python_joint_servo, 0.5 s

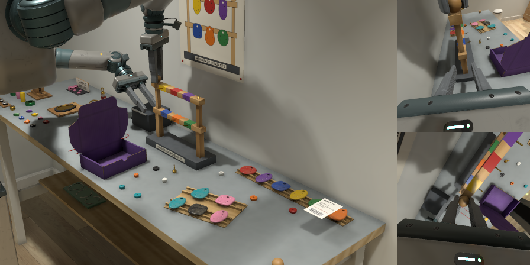R joints 101 -11 -118 76 -71 64 137, 571 170 255, 0 0 -100, -84 -54 0, 28. L joints 25 48 -39 86 -67 62 -83, 565 232 126, 10 -86 -50, -99 -12 0, 42. Torso joints 875. Base. Camera -296 -1435 826, 50 77 -40, 83 -55 -2
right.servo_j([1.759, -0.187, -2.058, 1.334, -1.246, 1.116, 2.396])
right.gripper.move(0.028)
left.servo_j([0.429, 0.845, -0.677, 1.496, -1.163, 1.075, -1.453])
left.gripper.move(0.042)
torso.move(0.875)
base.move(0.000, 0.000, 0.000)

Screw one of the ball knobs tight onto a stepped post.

right.servo_j([1.759, -0.189, -2.058, 1.330, -1.244, 1.117, 2.405])
right.gripper.move(0.044)
